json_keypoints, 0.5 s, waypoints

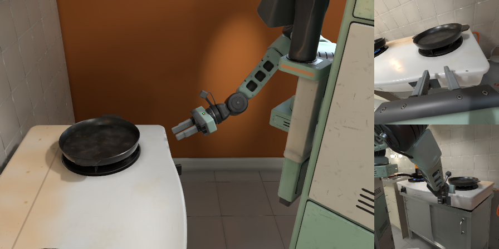R 619 6 862, 43 83 -34, 88 -48 -5, 36. Camera -111 766 1517, 58 -64 -51, -73 -68 2
{"arm": {"points": [566.8, -94.6, 903.0, 594.1, 19.0, 863.7, 643.5, -7.8, 860.9]}}

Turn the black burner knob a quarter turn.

{"arm": {"points": [482.3, -97.7, 782.8, 520.4, 19.5, 778.4, 568.5, -9.7, 778.1]}}
